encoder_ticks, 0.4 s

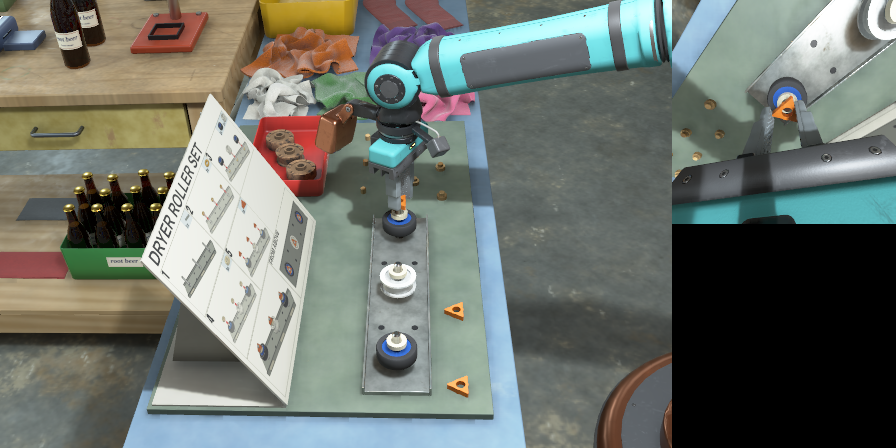R joints 5 2 104 0 74 16, 670 -51 99, 0 0 -100, 35 94 0, 28. Camera 453 1031 882, 23 -76 -60, -97 -24 -7
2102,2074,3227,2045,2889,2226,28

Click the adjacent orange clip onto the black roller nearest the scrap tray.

2101,2081,3248,2044,2862,2226,0
